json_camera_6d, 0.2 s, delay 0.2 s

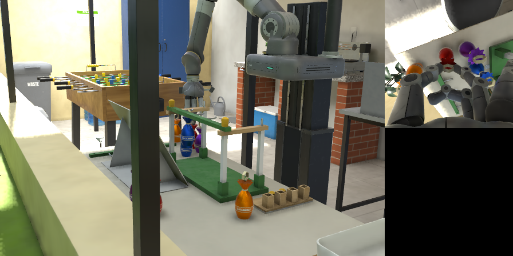R 3 -42 1951, 0 99 15, 13 15 -98, 20, tips 0 -25 177, 30 126 156, 0 19 180, -30 -25 119. Base. Camera 551, 1 -97 -23
{"arm": {"position": [0.003, -0.042, 1.951], "rotation": [0.991, -0.021, 0.130, 0.132, 0.148, -0.980], "gripper": 0.020, "thumb": [0.000, -0.025, 0.177], "index": [0.030, 0.126, 0.156], "middle": [0.000, 0.019, 0.180], "ring": [-0.030, -0.025, 0.119]}, "base": [0.000, 0.000, 0.000]}

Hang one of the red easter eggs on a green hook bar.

{"arm": {"position": [-0.003, -0.093, 1.934], "rotation": [0.991, -0.021, 0.134, 0.136, 0.148, -0.980], "gripper": 0.006, "thumb": [0.000, -0.015, 0.174], "index": [0.030, 0.128, 0.153], "middle": [0.000, 0.004, 0.175], "ring": [-0.030, -0.025, 0.119]}, "base": [0.000, 0.000, 0.000]}
